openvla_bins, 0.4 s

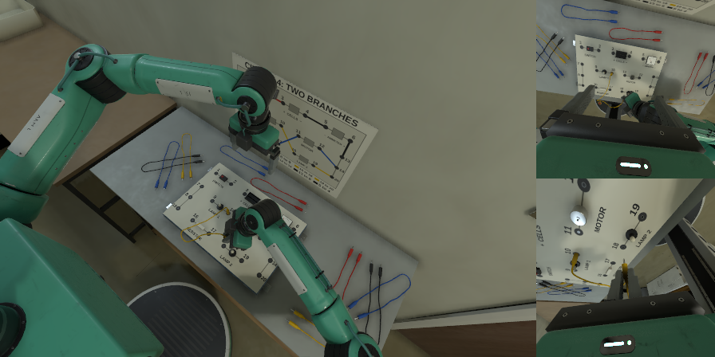R -128 183 794, -55 43 71, -2 85 -52, 10. L -39 -56 665, -6 53 84, 79 54 -28, 110. Base. Camera 898, 6 -53 -84

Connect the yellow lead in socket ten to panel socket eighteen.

119 139 144 127 119 134 0 128 128 128 128 128 128 255 128 128 128
